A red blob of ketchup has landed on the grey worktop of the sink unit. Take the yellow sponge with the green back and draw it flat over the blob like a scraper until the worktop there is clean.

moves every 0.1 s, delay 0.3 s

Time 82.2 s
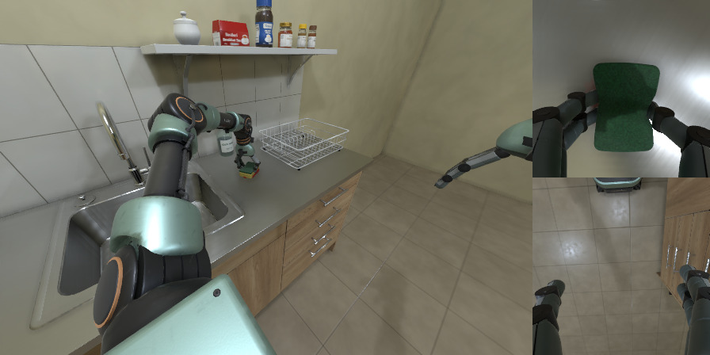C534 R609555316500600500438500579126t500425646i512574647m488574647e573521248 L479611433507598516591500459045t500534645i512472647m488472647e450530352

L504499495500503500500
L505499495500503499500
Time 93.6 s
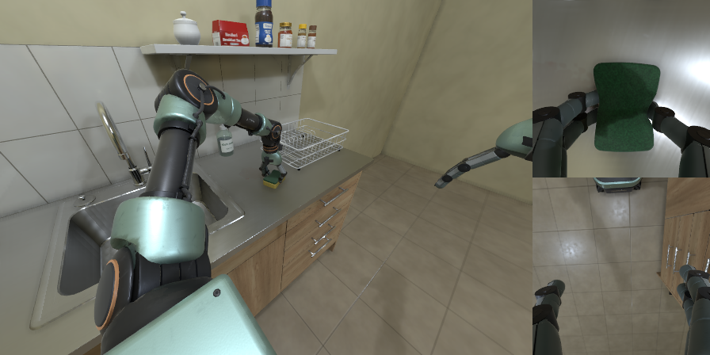C534 R608555316500600500438500579126t500425646i512574647m488574647e572521249 L509611414509598515582501442045t500534645i512472646m488472647e458519348

L506500489500501500500
L506499489
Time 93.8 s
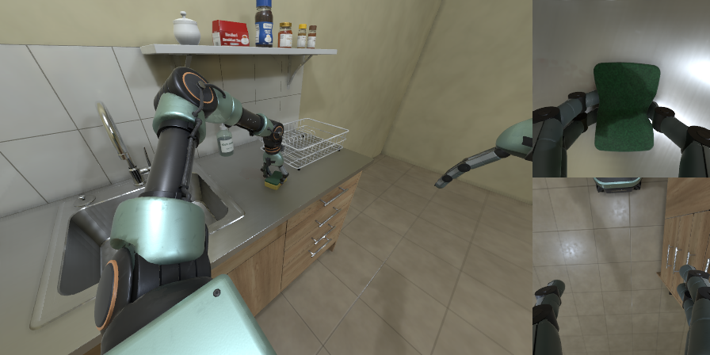C534 R608555316500600500438500579126t500425646i512574647m488574647e572521249 L510610412510598515581501442045t500534645i512472646m488472647e459518348

L506499490500501500500
L505499493
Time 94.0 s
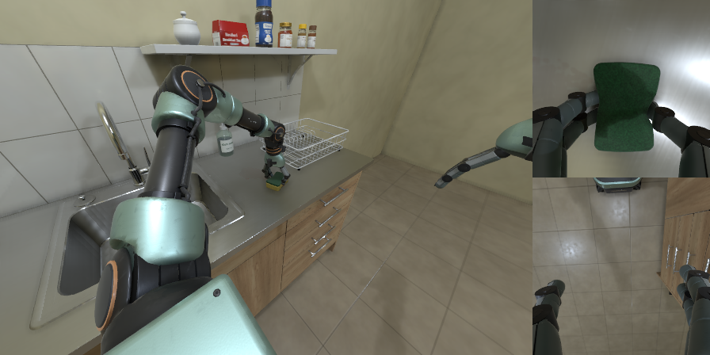C534 R608555316500600500438500579126t500425646i512574647m488574647e572521249 L512611410510598515581500441045t500534645i512472646m488472647e458517347

hold
L500500497
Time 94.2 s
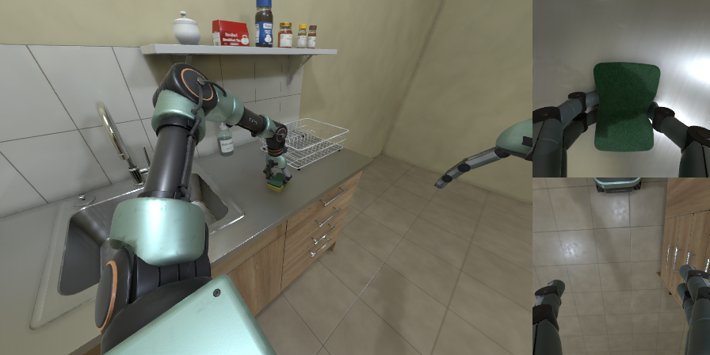C534 R609555316500600500438500579126t500425646i512574647m488574647e572521249 L513610408510598514581501441045t500534645i512472646m488472647e459516347

hold
hold
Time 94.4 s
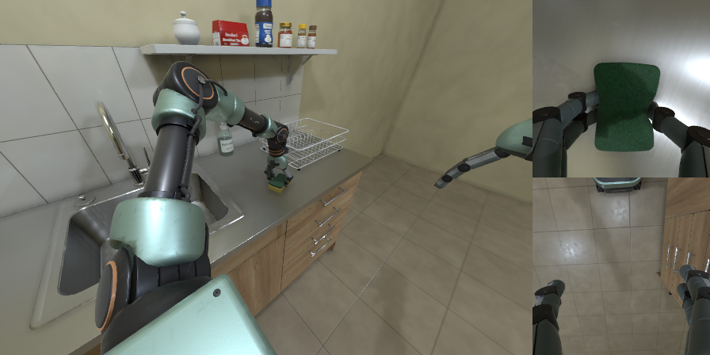C534 R608555316500600500438500579126t500425646i512574647m488574647e572521249 L514610407510598515580501440045t500534645i512472646m488472647e459516347

L500498498
L500497498t500501500i500497500m500497500
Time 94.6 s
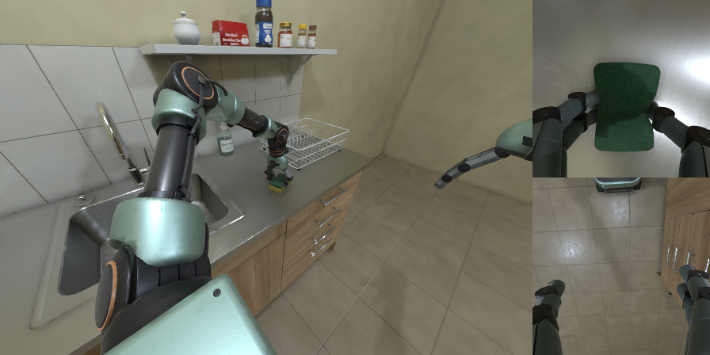C534 R608555316500600500438500579126t500425646i512574647m488574647e572521249 L514611407510598514580500440045t500534645i512472646m488472647e459516347

L500496499t500513501i500484501m500484501
L499496499t500520500i500476500m500476500
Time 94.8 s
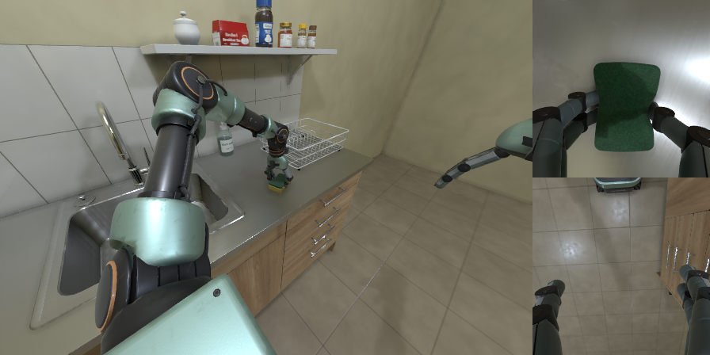C534 R608555316500600500438500579126t500425646i512574647m488574647e572521249 L514611407510598514580500441045t500534645i512472646m488472647e459516347

Lt500518500i500477499m500477499
L499496498i500486499m500486499
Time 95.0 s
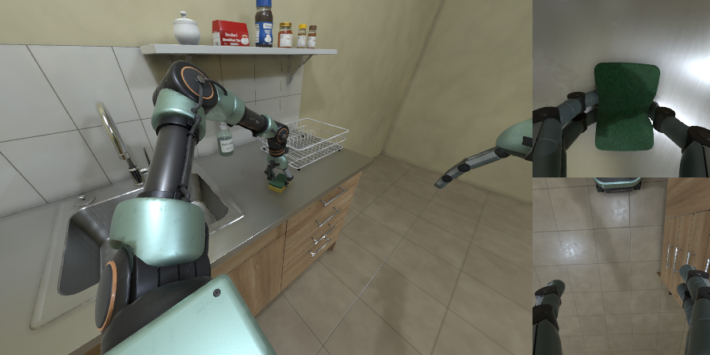C534 R608555316500600500438500579126t500425646i512574647m488574647e572521249 L514610407510598514580500440049t500536645i512470647m488470647e459515346

L499490497499500500500t500504500
L499482497i500499500m500499500
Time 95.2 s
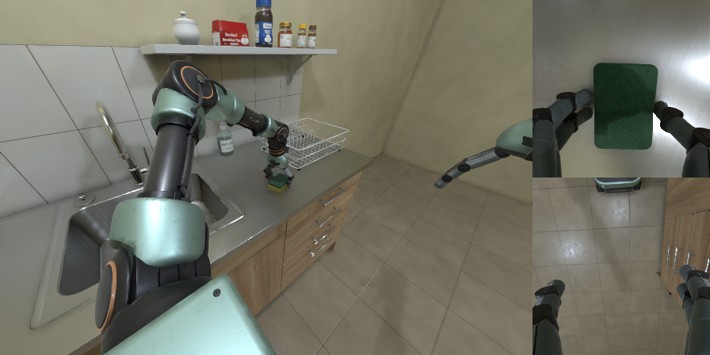C534 R608555316500600500438500579126t500425646i512574647m488574647e572521249 L514610407510598514580500440077t500549646i512455647m488455647e459515346

L498472496
L496464494499500501500
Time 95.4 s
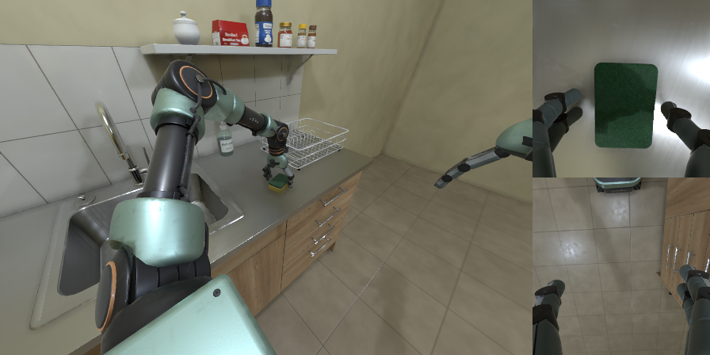C534 R608555316500600500438500579126t500425646i512574647m488574647e572521248 L514609407510598514580500440092t500555646i512446647m488446647e459515346

L494457492498500502500
L494454491498500502500
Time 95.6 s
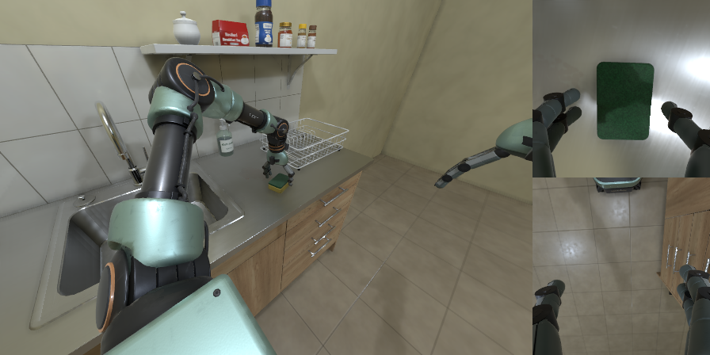C534 R608555316500600500438500579126t500425646i512574647m488574647e572521248 L514605406510599513580500440093t500555646i512446647m488446647e458514345

L495459492
L497470494499500501500
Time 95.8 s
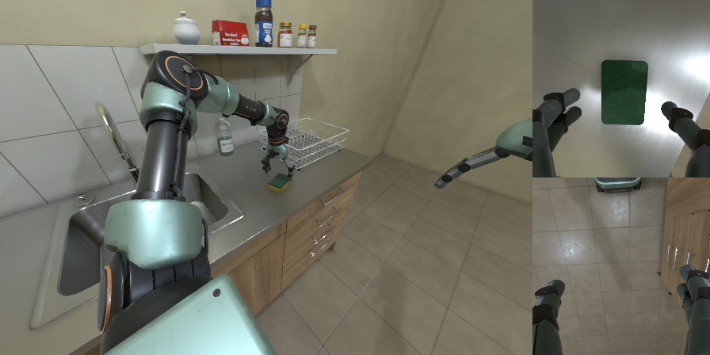C534 R608555316500600500438500579126t500425646i512574647m488574647e572521248 L512595405509599512580500440093t500555646i512446647m488446647e455510342

L498484496
hold
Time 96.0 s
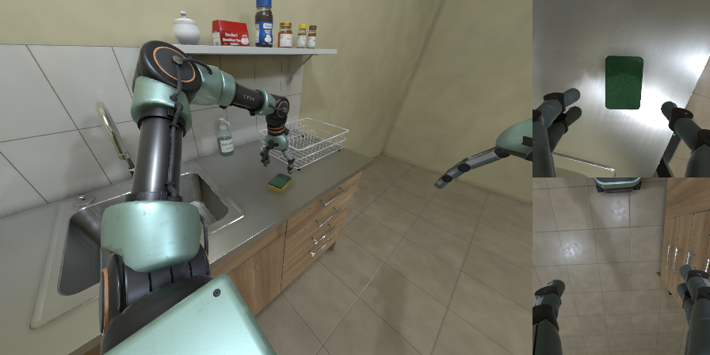C534 R608555316500600500438500579126t500425646i512574647m488574647e572521249 L511587404508599511580500440093t500555646i512446647m488446647e454509341

hold
hold
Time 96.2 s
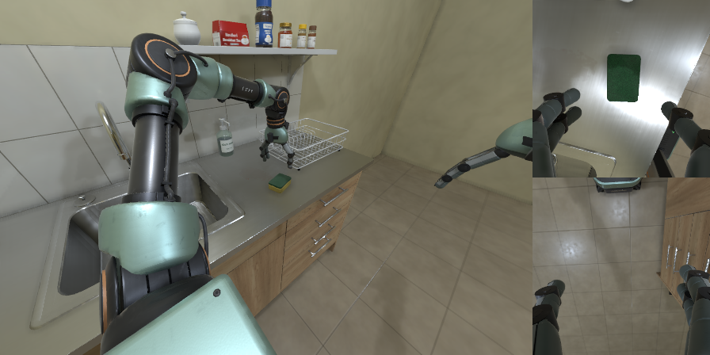C534 R608555316500600500438500579126t500425646i512574647m488574647e572521249 L511582403508599511580500440093t500555646i512446647m488446647e454506340

hold
hold
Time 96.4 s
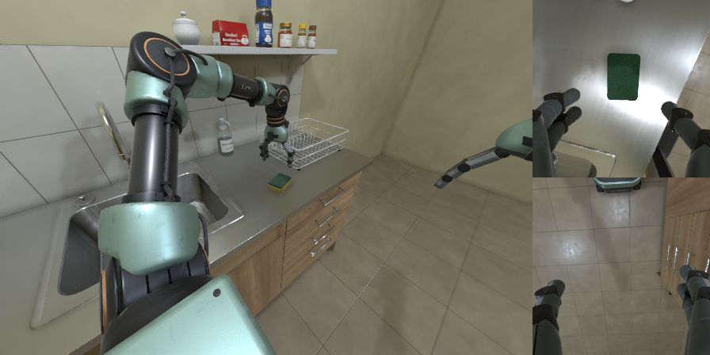C534 R608555316500600500438500579126t500425646i512574647m488574647e572521249 L511582403508599510580500440093t500555646i512446647m488446647e453506339

hold
hold
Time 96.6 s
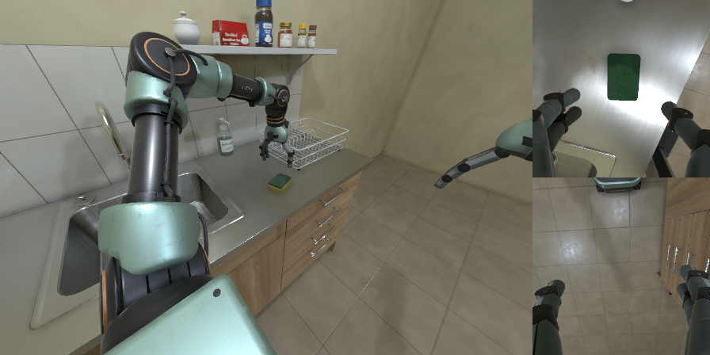C534 R608555316500600500438500579126t500425646i512574647m488574647e572521248 L511582403508599510580500440093t500555646i512446647m488446647e454506339

L499499499
hold
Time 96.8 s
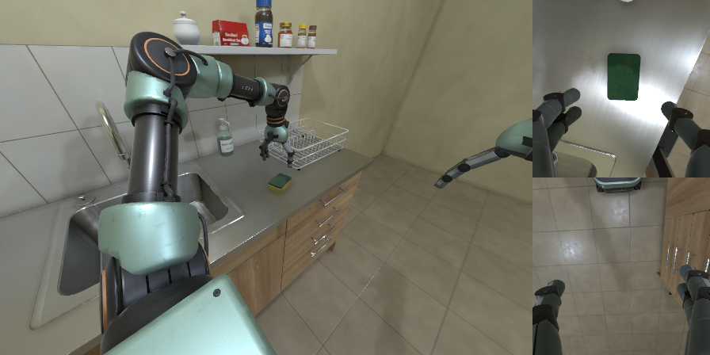C534 R608555316500600500438500579126t500425646i512574647m488574647e572521249 L511582403508599510580500440093t500555646i512446647m488446647e454506339

hold
hold
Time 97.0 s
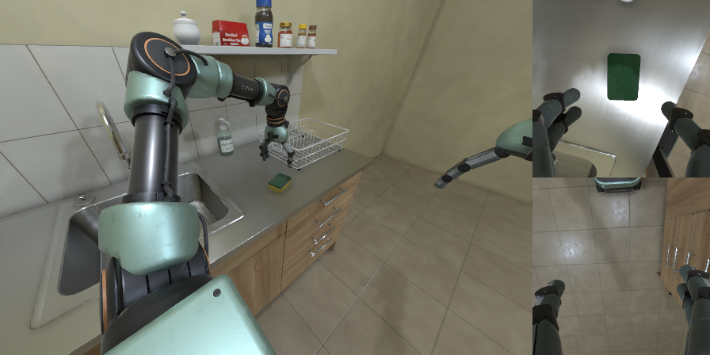C534 R608555316500600500438500579126t500425646i512574647m488574647e572521249 L511582403508599510580500440093t500555646i512446647m488446647e454506339

L500498498
hold
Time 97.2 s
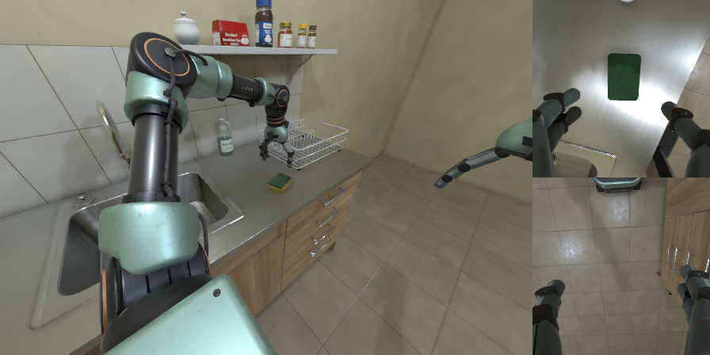C534 R608555316500600500438500579126t500425646i512574647m488574647e572521249 L511582403508599510580500440093t500555646i512446647m488446647e453506339

hold
hold
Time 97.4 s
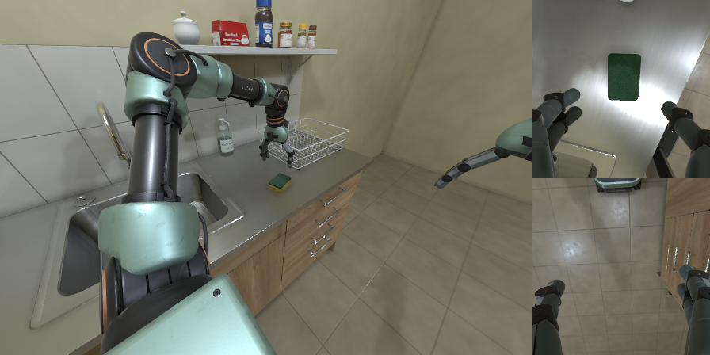C534 R608555316500600500438500579126t500425646i512574647m488574647e572521249 L511582403508599510580500440093t500555646i512446647m488446647e453506339

hold
hold
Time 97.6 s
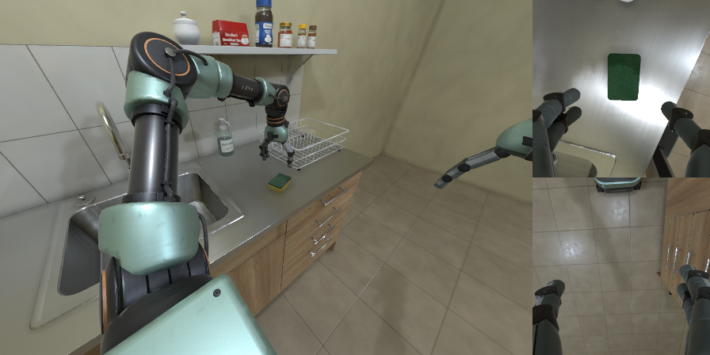C534 R608555316500600500438500579126t500425646i512574647m488574647e572521249 L511582403508599510580500440093t500555646i512446647m488446647e454506339

hold
hold
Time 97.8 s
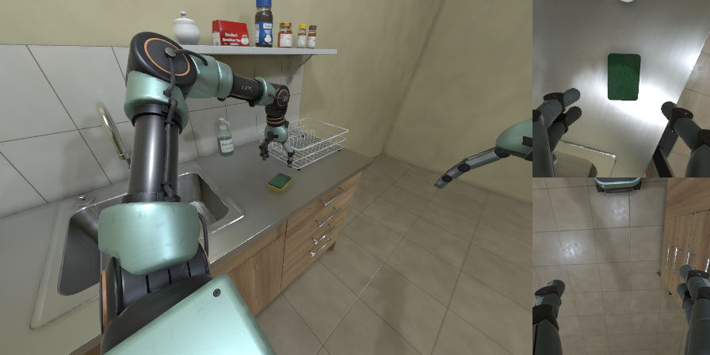C534 R608555316500600500438500579126t500425646i512574647m488574647e572521249 L511582403508599510580500440093t500555646i512446647m488446647e454506339

hold
hold
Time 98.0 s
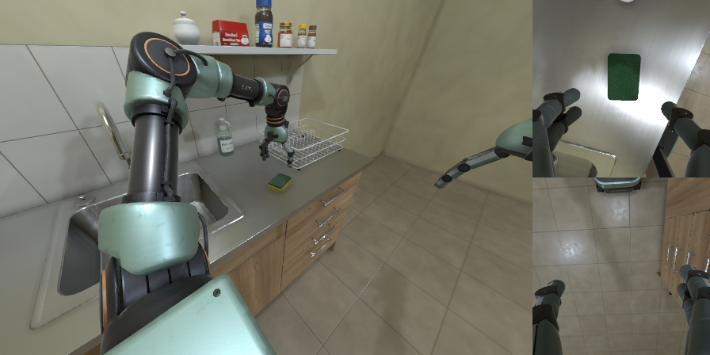C534 R608555316500600500438500579126t500425646i512574647m488574647e572521249 L511582403508599510580500440093t500555646i512446647m488446647e454506339

hold
hold
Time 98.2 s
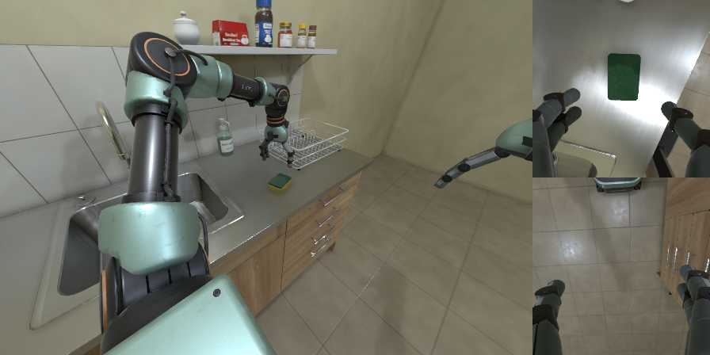C534 R608555316500600500438500579126t500425646i512574647m488574647e572521249 L511582403508599510580500440093t500555646i512446647m488446647e454506339

hold
hold
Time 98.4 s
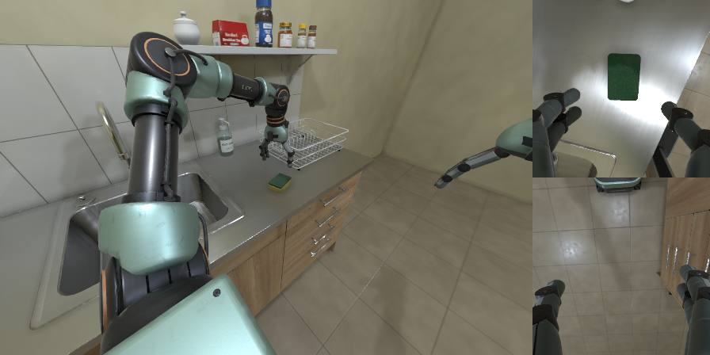C534 R608555316500600500438500579126t500425646i512574647m488574647e572521249 L511582403508599510580500440093t500555646i512446647m488446647e454506339

done
